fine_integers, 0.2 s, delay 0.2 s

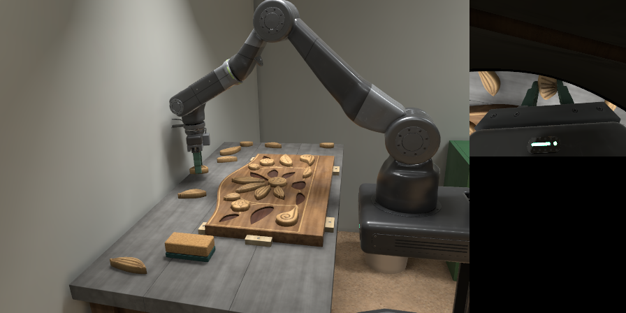R 676 -110 843, 0 0 -100, 29 -96 0, 36. Base. Camera 213 954 1259, 29 -90 -32, -96 -28 -7
67630,-10957,84342,31031,4615,-37,3583,0,0,0

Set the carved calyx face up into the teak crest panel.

61685,-9673,87137,30300,8142,-11,2703,0,23,5
